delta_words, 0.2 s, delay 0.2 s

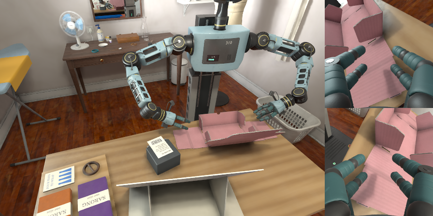R 103 680 774, 81 55 17, 46 -43 -78, 44, tips 18 -30 131, 19 30 131, -19 30 131, -19 -29 131. L 529 679 833, -83 55 -6, 23 43 87, 43, tips 19 30 131, 19 -30 131, -19 -30 131, -19 30 131. Base. Camera 1520, -1 60 80, 100 2 0

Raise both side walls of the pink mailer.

R left 19 up 4 near 21 tipnear 16 ccw 9 tipleft 8 open 1t500500500i500500500m500500500r500500500 L right 24 up 4 near 15 tipnear 13 cw 9 tipright 12 open 1t500500500i500500500m500499500r500501500 B500500500
